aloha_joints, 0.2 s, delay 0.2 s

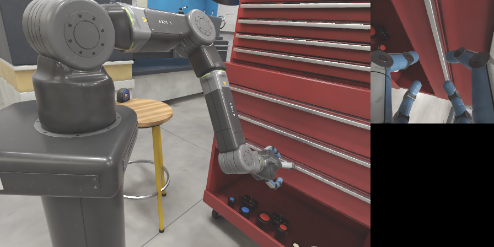R joints 42 83 -36 107 -5 -72 95, 200 -568 625, 47 -79 -40, -60 -62 51, 63, tips 0 -40 146, 39 0 147, 0 39 147, -39 0 147. Camera -409 -186 1035, 92 -7 -40, -4 -100 8
[0.738, 1.449, -0.628, 1.861, -0.087, -1.264, 1.658, 0.42, 0.000, -0.040, 0.146, 0.039, 0.000, 0.147, 0.000, 0.039, 0.147, -0.039, 0.000, 0.147]

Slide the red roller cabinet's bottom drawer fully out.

[0.826, 1.685, -0.601, 1.611, 0.060, -1.568, 1.469, 0.42, 0.000, -0.040, 0.146, 0.040, 0.000, 0.147, 0.000, 0.040, 0.147, -0.040, 0.000, 0.147]
